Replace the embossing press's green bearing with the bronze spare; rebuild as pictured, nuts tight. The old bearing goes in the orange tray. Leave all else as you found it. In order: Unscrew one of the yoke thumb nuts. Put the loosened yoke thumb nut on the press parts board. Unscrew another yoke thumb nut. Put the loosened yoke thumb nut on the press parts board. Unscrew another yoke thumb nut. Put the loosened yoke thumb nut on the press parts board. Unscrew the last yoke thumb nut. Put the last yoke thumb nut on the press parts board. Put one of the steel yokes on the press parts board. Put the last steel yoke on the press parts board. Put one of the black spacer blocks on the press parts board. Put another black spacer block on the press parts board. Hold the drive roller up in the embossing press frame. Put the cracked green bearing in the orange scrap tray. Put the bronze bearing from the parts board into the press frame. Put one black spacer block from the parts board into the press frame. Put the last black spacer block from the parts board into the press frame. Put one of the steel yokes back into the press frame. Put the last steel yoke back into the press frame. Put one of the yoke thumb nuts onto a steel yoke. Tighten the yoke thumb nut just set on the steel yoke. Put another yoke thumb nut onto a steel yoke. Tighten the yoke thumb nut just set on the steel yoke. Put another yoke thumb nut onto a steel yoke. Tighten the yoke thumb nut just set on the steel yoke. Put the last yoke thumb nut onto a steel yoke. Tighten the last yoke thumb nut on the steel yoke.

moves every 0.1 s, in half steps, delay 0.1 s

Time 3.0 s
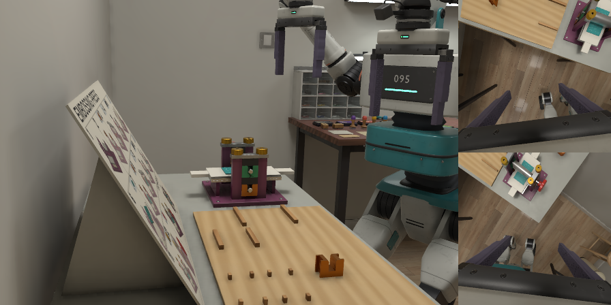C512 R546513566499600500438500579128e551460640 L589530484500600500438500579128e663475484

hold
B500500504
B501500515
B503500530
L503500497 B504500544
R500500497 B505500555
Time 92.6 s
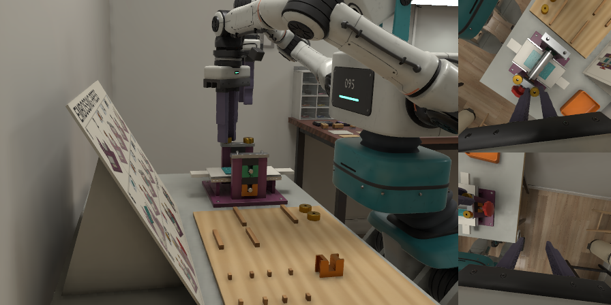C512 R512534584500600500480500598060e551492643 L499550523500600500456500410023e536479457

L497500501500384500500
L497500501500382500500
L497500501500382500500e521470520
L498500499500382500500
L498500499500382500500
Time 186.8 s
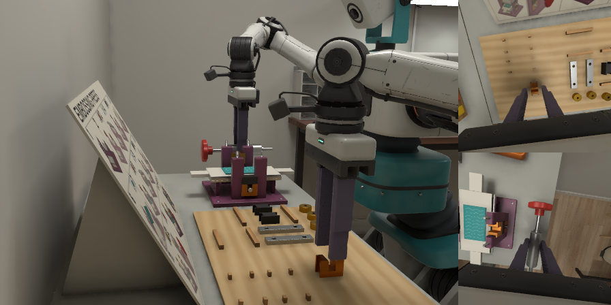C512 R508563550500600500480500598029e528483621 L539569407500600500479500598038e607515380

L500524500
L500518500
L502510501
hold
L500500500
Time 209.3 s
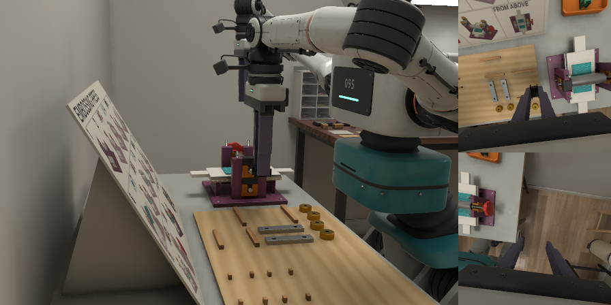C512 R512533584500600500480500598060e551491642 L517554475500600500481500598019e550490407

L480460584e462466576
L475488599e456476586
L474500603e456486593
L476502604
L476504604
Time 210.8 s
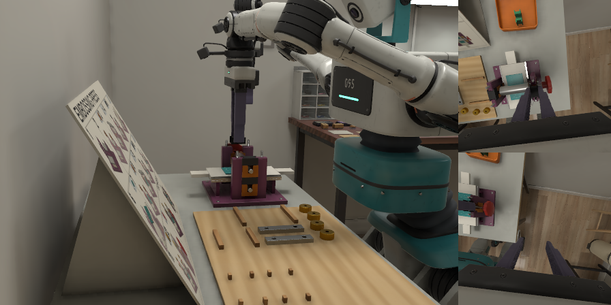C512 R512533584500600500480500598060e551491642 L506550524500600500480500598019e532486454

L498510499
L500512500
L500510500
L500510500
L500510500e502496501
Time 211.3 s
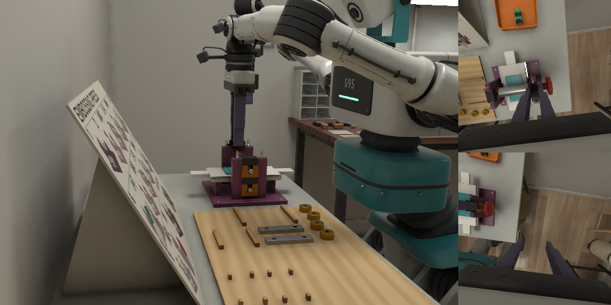C512 R512533584500600500480500598060e551491642 L506552524500600500480500598019e532487454

L500510500e502496501
L500508500
L500510500
L500510500
L500506500
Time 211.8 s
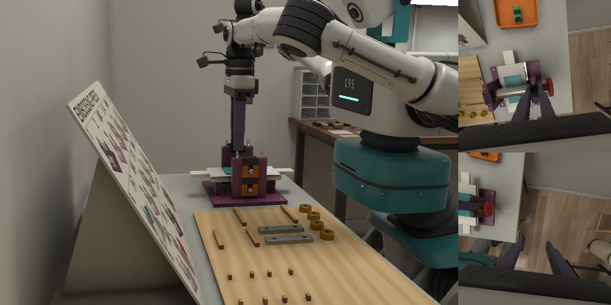C512 R512533584500600500480500598060e551491642 L506555524500600500480500598019e532487454

hold
hold
L500502500500500500518
hold
hold
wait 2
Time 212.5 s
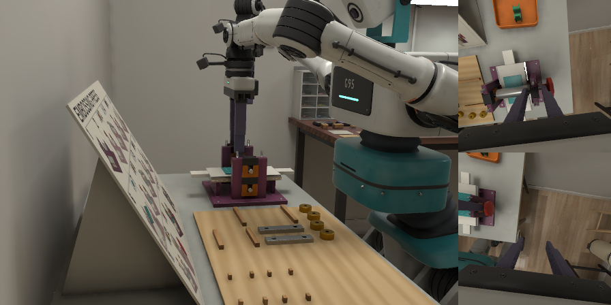C512 R512533584500600500480500598060e551491642 L506556524500600500480500598037e531487454

hold
L500478500
L500456500
L501446496
L504448487
L511466455
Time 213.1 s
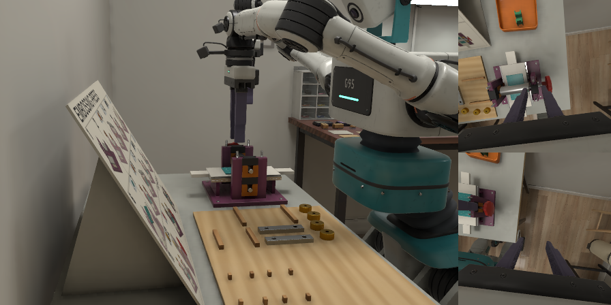C512 R512533584500600500480500598060e551491642 L506548524500600500480500598037e533484454

L519488424
L523498406
L528500400e528498404
L529502396e537500403
L527502395
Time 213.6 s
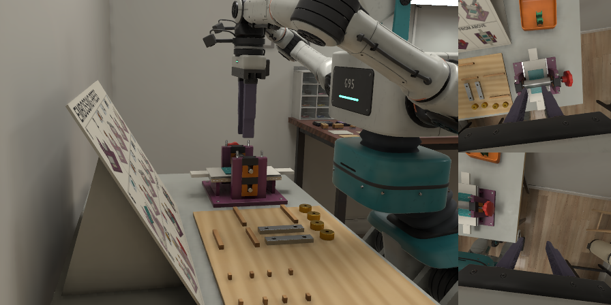C512 R512533584500600500480500598060e551491642 L511543504499600501480499598037e538482433

L527506395
L528512398
L526530403
L522548408e552534427
L521558412e554536434
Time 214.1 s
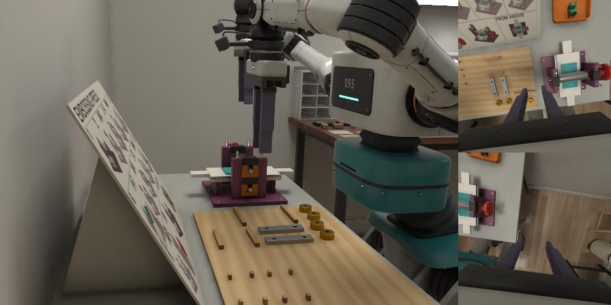C512 R512533584500600500480500598060e551491642 L518547476499600501480499598037e551488408

L522560415e557542439
L521558418e559542444
L519554424
L515542442
L511530461
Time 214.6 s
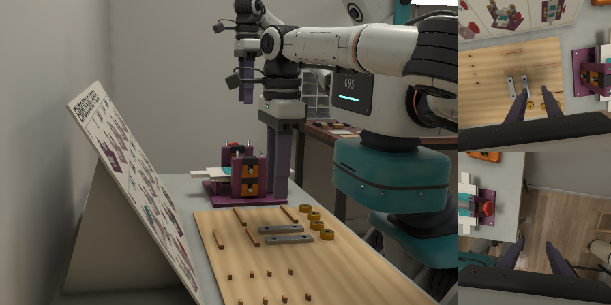C512 R512533584500600500480500598060e551491642 L524563452500600501480499598037e567499391

L505514480
hold
L500500500
hold
L500502500
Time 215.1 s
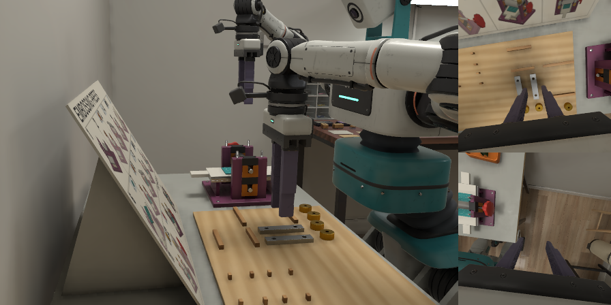C512 R512533584500600500480500598060e551491642 L525567447500600500480500598037e571502388

L500514500
L500526500
L500530500
L500528500
L500524500
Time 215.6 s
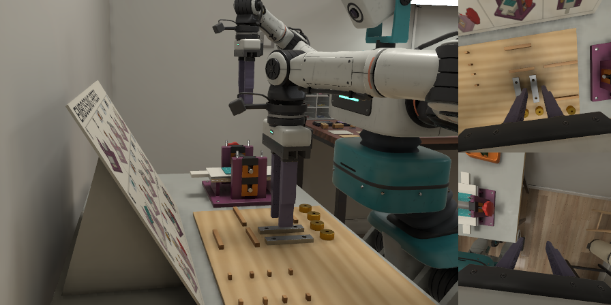C512 R512533584500600500480500598060e551491642 L525572447500600500480500598037e571504388

L500520500
L500512500
hold
hold
L500498500500500500462
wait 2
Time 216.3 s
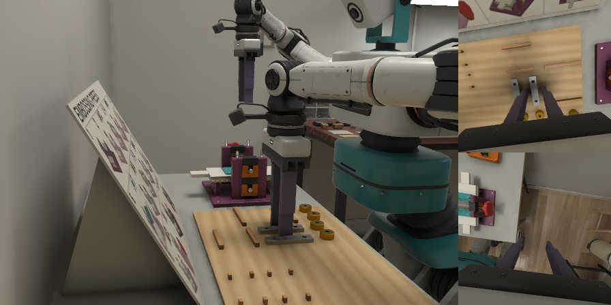C512 R512533584500600500480500598060e551491642 L525576447500600500480500598037e571506387

hold
hold
hold
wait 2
L500482500
L499462502
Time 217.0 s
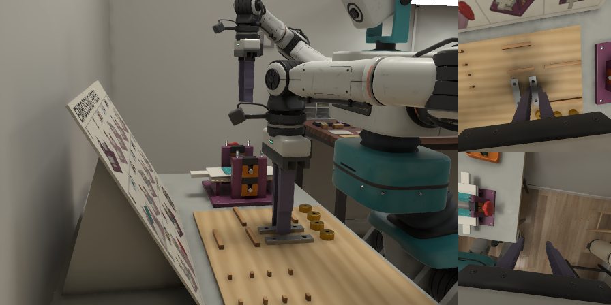C512 R512533584500600500480500598060e551491642 L525575447500600500480500598017e571506387

L498450506e498474506
L497448514
L490448535
L483450557
L478448571
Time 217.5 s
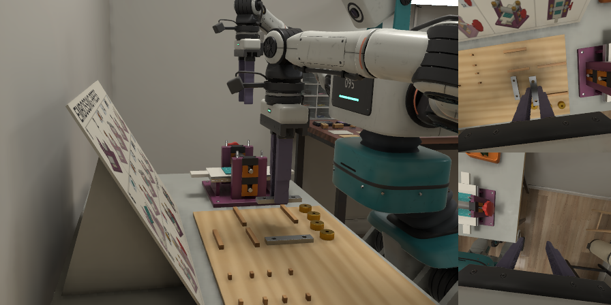C512 R512533584500600500480500598060e551491642 L524562453500600500480500598017e568500390

L478448577e443456555
L478446577
L478448577
L476456583
L475468587
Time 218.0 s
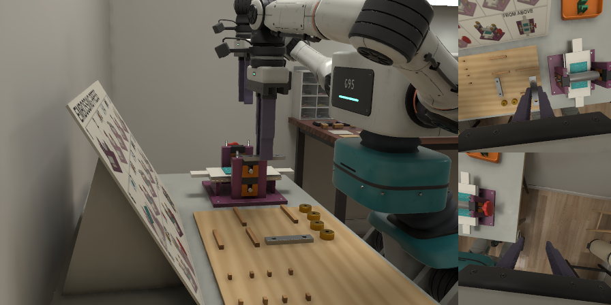C512 R512533584500600500480500598060e551491642 L518547474500600500480500598017e552489406

L476484585e459476571
L477498575
L485512552
L492520529
L496514511
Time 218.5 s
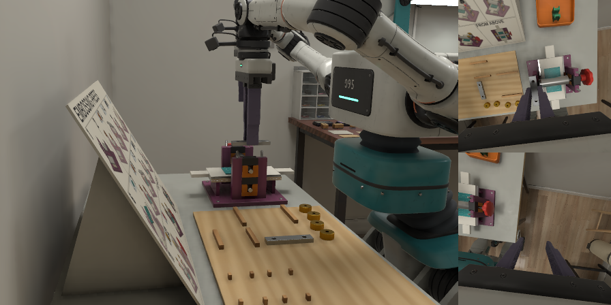C512 R512533584500600500480500598060e551491642 L512546493500600500480501598017e541484424

hold
hold
hold
L500502500
L500506500
L501510498
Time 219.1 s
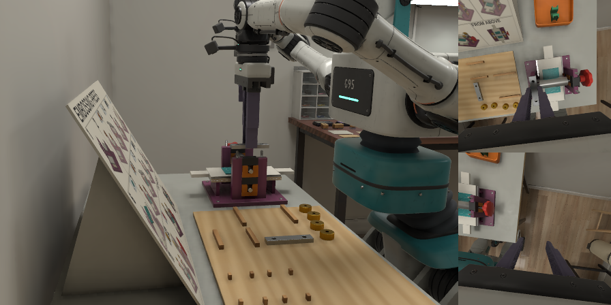C512 R512533584500600500480500598060e551492642 L512547494500600500480500598017e541485425

L501510498
L500508500
L500508500
L502510501
L500510500
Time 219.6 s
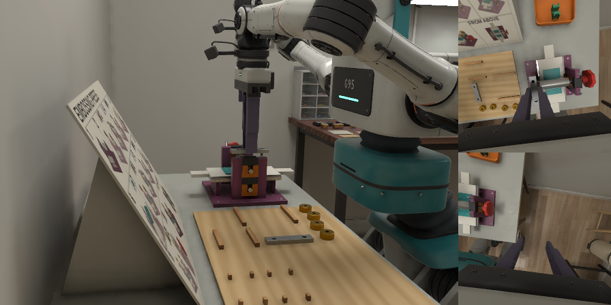C512 R512533584500600500480500598060e551492642 L512550494500600500480500598017e540486424

L500508500
L500508500
L500506500
hold
L500500500
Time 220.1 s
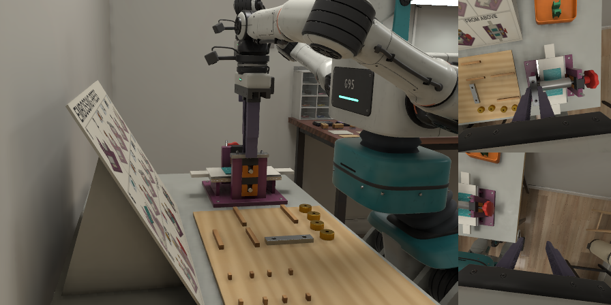C512 R512533584500600500480500598060e551492642 L512552494500600500480500598017e540487424

hold
hold
L500502500500500500521
hold
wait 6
L500478500
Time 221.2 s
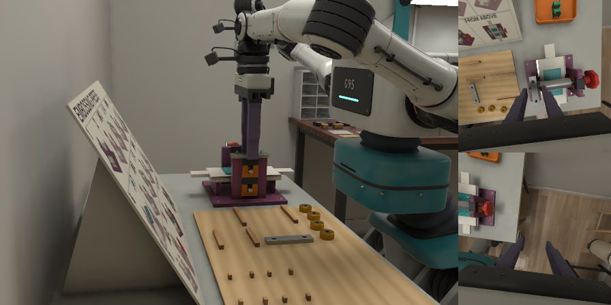C512 R512533584500600500480500598060e551492642 L512553494500600500480500598038e540487424

L501458496
L504458482
L511468461
L518486434e538496445
L523504413e548508426
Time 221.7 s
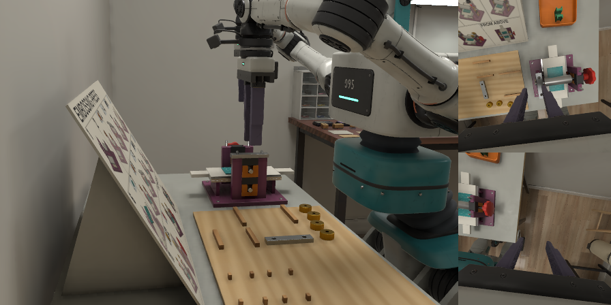C512 R512533584500600500480500598060e551492642 L514544488500600500480500598038e543485421

L526524405e552524422
L525538407
L524544409
L524546411
L526548412
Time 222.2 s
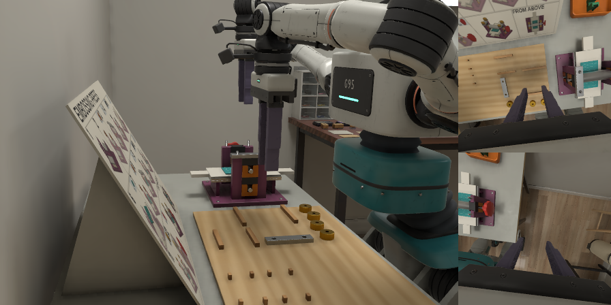C512 R512533584500600500480500598060e551492642 L520552462500600501480499598038e558492400

L525548413e570536448
L522546415
L521540420
L516532440
L511522461
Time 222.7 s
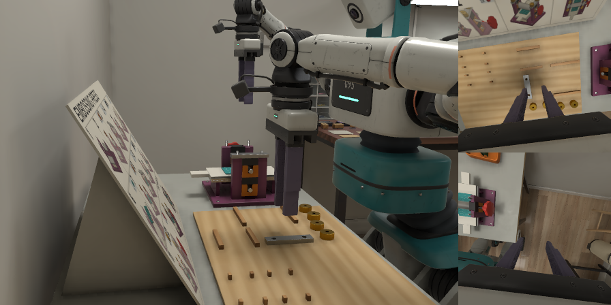C512 R512533584500600500480500598060e551492642 L527565439500600501480499598038e577503385

L505510480
hold
hold
hold
L500514500
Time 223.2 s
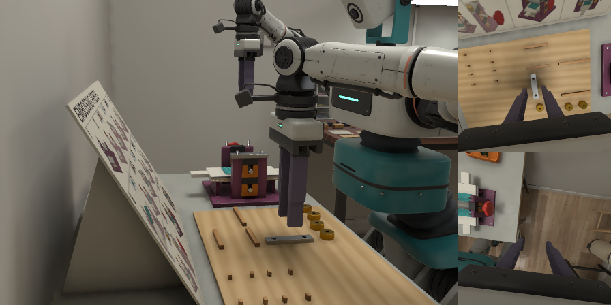C512 R512533584500600500480500598060e551492642 L527567436500600500480500598038e581506383

L500528500
L500532500
L500528500
L500524500
L500518500
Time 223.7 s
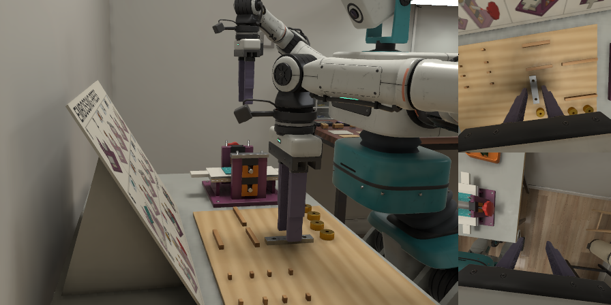C512 R512533584500600500480500598060e551492642 L527574435500600500480500598038e581508383

L500510500
hold
hold
L500500500500500500462
hold
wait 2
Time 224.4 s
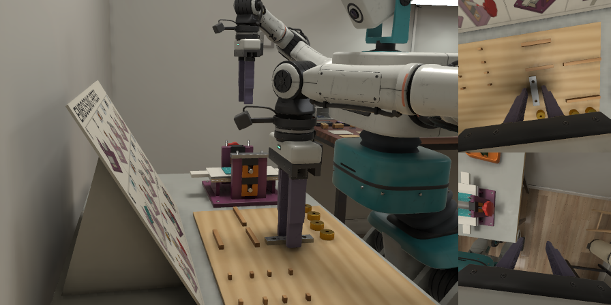C512 R512533584500600500480500598060e551492642 L527576435500600500480500598032e581509383

hold
hold
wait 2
L500478500
L499458502e499478504
L497448509
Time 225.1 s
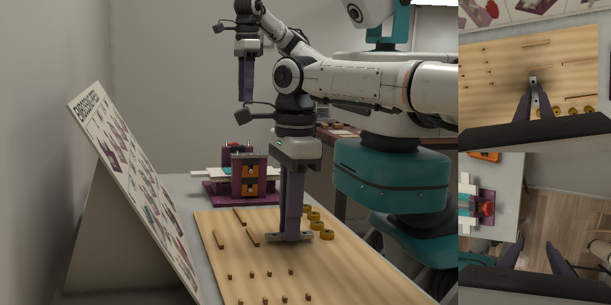C512 R512533584500600500480500598060e551492642 L527573435500600500480500598017e581508383

L495448521
L488452549
L481454574
L477456587
L476454589e427454553
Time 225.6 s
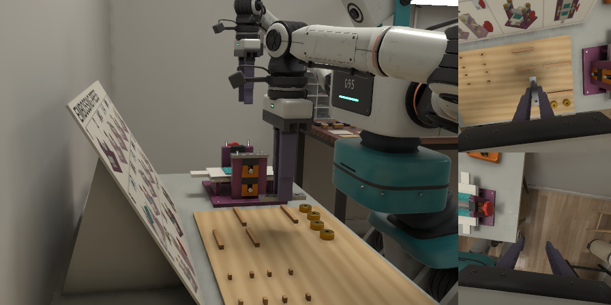C512 R512533584500600500480500598060e551491642 L524559448500600500480501598017e572500388

L478454590e434454558
L478454592e439458562
L478456592e441462569
L477460594e444466572
L476474595e447472577
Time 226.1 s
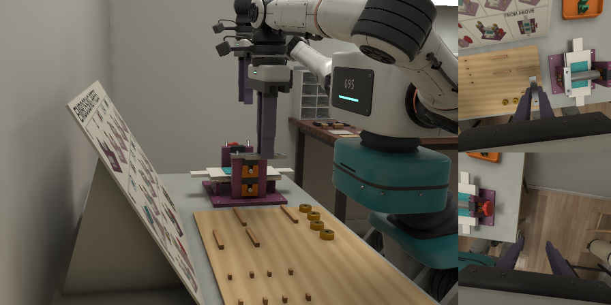C512 R512533584500600500480500598060e551491642 L518546474501600499480501598017e553488405

L475488599e449478582
L474496601e454484586
L474500601e459488590
L472502600
L473502599501500503500
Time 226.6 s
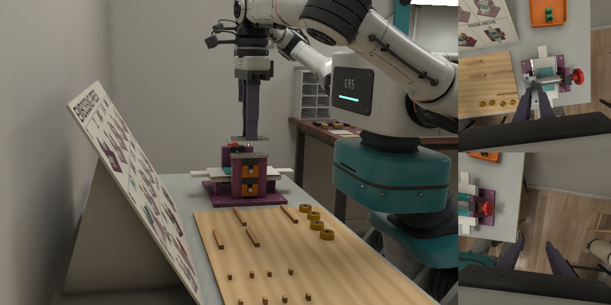C512 R512533584500600500480500598060e551491642 L512544502501600499480501598017e540482430

L474502595
L477502587
L484510560
L489518532
L494512513
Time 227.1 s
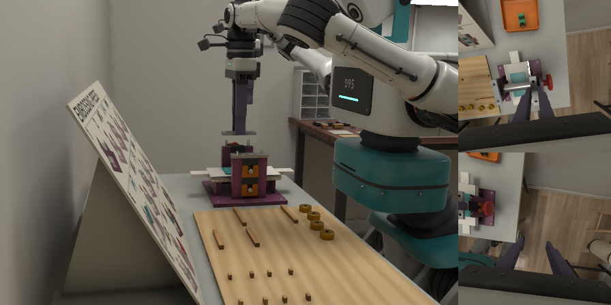C512 R512533584500600500480500598060e551491642 L506546524500600499480501598017e533483453

L499504504
hold
hold
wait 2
L500502500
L500506500
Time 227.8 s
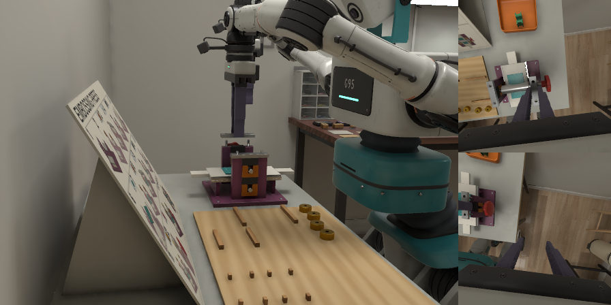C512 R512533584500600500480500598060e551491642 L506547525500600500480500598017e533484454

L501510498
L501510498
L500508500
L500508500
L500510500
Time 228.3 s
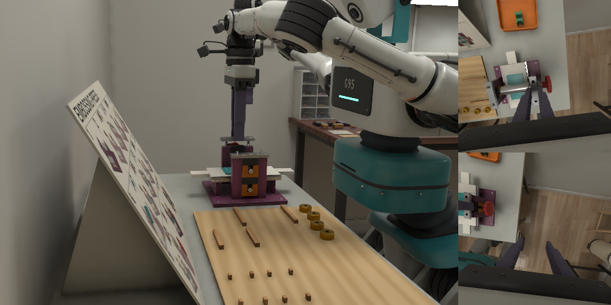C512 R512533584500600500480500598060e551491642 L506549524500600500480500598017e532485454

L498510499
L500508500
L500508500
L500508500
hold
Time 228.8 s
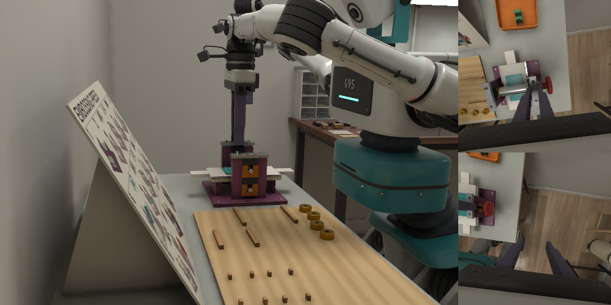C512 R512533584500600500480500598060e551491642 L506552524500600500480500598017e532487454

hold
L500502500500500500521
hold
hold
hold
hold
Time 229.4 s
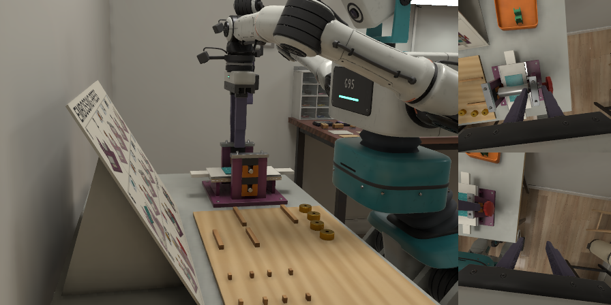C512 R512533584500600500480500598060e551491642 L506553524500600500480500598038e532487454

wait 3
L500478500
L501460498500498500500
L507458485500490500500e514472490
L515466467500482500500
L529480440500468500500
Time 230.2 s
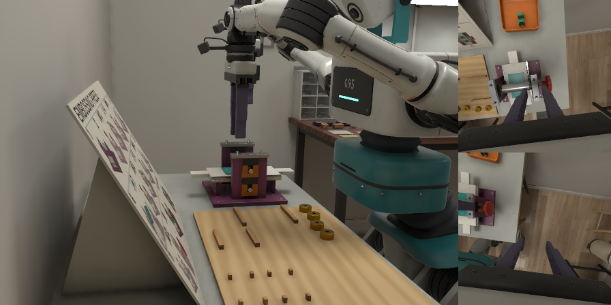C512 R512533584500600500480500598060e551491642 L507546523500600500477500597038e534483453

L538494418500454500500
L541500408500450500500
L543502409499448497500
L544502407499448497500e548484415
L544502407499448497500e556486415
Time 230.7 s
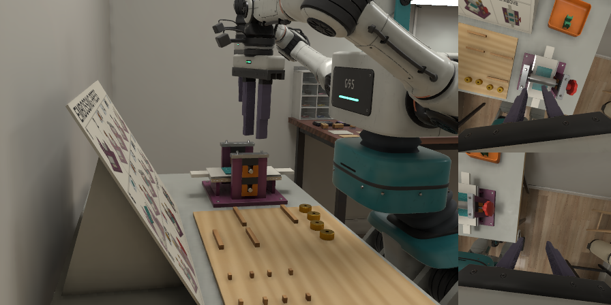C512 R512533584500600500480500598060e551492642 L516544502499600500440499580038e541479431

L544504407501446498500e559496419
L543510409499446497500e563504420
L542524413499448497500e563512426
L541538415498448499500
L539544416498448499500
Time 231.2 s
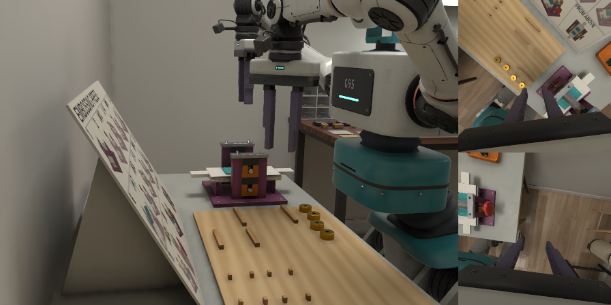C512 R512533584500600500480500598060e551492642 L528547477500600501409499541038e558478407

L538546418499448497500
L538546418499448497500
L538546420498448499500e575544445
L536544424498450499500e577546452
L534540429498456499500e575550460
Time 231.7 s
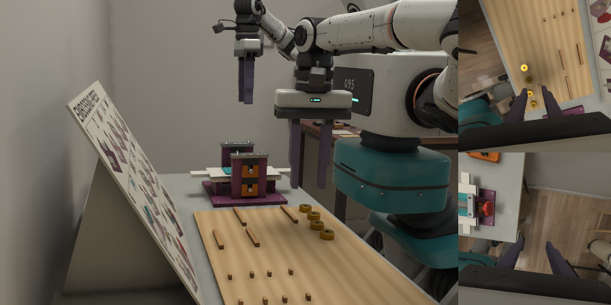C512 R512533584500600500480500598060e551492642 L539559453500600500400500491038e578490389

L527532446498466499500e558544473
L517520463498478499500e539528486
L508510482498488499500
hold
L500500500
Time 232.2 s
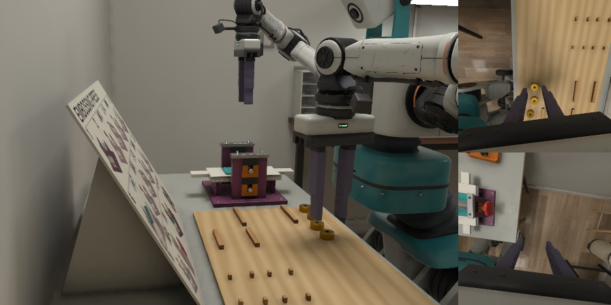C512 R512533584500600500480500598060e551492642 L545567441500600500407500463038e592500382

hold
L500502500
L500514500
L500528500
L498532499
